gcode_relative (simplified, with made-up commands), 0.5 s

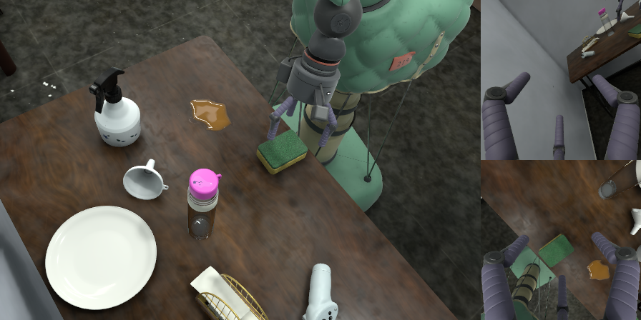R 294 -424 141, 24 -26 -93, 6 -96 28, 102. L 559 106 259, 25 -97 -7, -95 -23 -21, 102. Camera 671 -802 890, -42 30 -86, 43 90 10

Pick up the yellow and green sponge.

T1 G91 G1 X-20.3 Y23.0 Z-31.2 A-16.8 B5.8 C-2.6 S102.0
